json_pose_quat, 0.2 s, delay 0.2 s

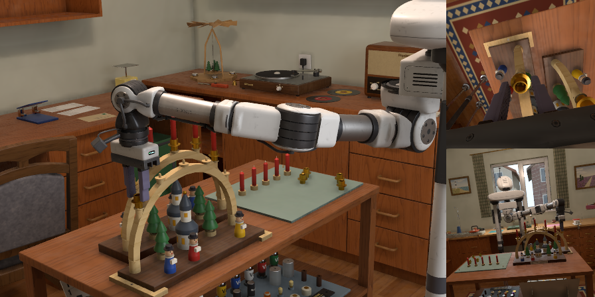R 730 417 207, 0 -1 -100, 98 -18 0, 34. Base. Camera -143 1484 706, 50 -82 -28, -86 -51 -3
{"arm": {"position": [0.730, 0.417, 0.207], "rotation": [0.001, 0.768, 0.641, -0.004], "gripper": 0.034}, "base": [0.000, 0.000, 0.000]}

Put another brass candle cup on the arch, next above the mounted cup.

{"arm": {"position": [0.719, 0.380, 0.267]}}
